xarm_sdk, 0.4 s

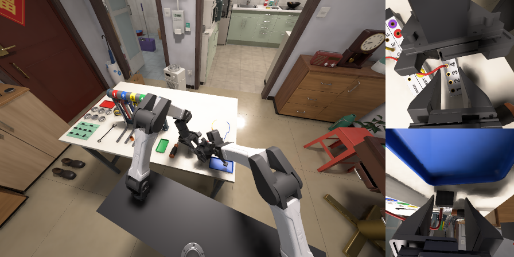R 383 128 19, 10 66 -74, -99 16 1, 56. L 399 170 60, -14 -46 -88, -96 26 1, 34. Camera 23 30 740, 57 25 -78, 40 -92 0
right.set_servo_cartesian([383.2, 127.6, 18.7, 179.4, 41.8, -99.5])
right.set_gripper_position(640)
left.set_servo_cartesian([398.5, 169.5, 60.4, 179.1, -28.5, -104.9])
left.set_gripper_position(382)

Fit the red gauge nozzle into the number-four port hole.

right.set_servo_cartesian([366.6, 74.3, 65.7, 180.0, 42.3, -99.3])
right.set_gripper_position(685)
left.set_servo_cartesian([366.8, 206.9, 109.1, 179.5, -28.6, -104.9])
left.set_gripper_position(597)
